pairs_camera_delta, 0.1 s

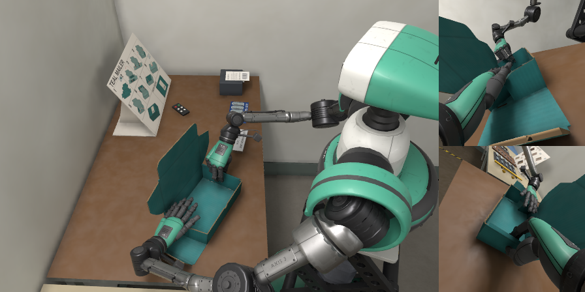R 7 114 1271, -3 76 65, -51 54 -66, 3, tips 16 36 121, 23 53 125, 8 54 124, -10 43 57, -22 41 52. L -112 286 1158, 30 31 90, -31 93 -21, 28, tips 56 -104 74, 26 -140 101, 4 -153 102, -18 -145 98, -39 -122 86. Base. Camera 1028, -2 -71 -71

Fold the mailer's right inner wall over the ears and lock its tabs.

R: position x=-2 y=+9 z=+10 rotation rx=+0.1 ry=+0.5 rz=-0.5 grip=-3 thumb thumb_x=+3 thumb_y=+26 thumb_z=-11 index index_x=-4 index_y=-17 index_z=-8 middle middle_x=-3 middle_y=-15 middle_z=-8 ring ring_x=+0 ring_y=+0 ring_z=-1 little little_x=+0 little_y=+0 little_z=+0 | L: position x=+3 y=+14 z=+10 rotation rx=-2.5 ry=+2.3 rz=-2.6 grip=+1 thumb thumb_x=+0 thumb_y=+0 thumb_z=+0 index index_x=+0 index_y=-3 index_z=-5 middle middle_x=+0 middle_y=+0 middle_z=+0 little little_x=-2 little_y=+5 little_z=+4 | base forward=+0 left=+0 turn_left=+0.0
